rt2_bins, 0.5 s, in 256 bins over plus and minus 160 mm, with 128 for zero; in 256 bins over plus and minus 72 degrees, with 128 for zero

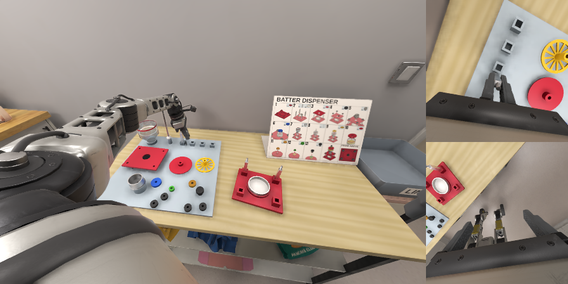R 365 -172 330, 0 0 -100, 0 -100 0, 110. L 502 550 71, 18 -19 -96, -72 -69 0, 12. Base. Head 39 39. Camera 107 54 532, 60 49 -63, 63 -78 0

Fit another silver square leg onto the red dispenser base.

0 128 128 128 128 128 128 0 128 127 158 128 128 128 254 128 128 128 128 128
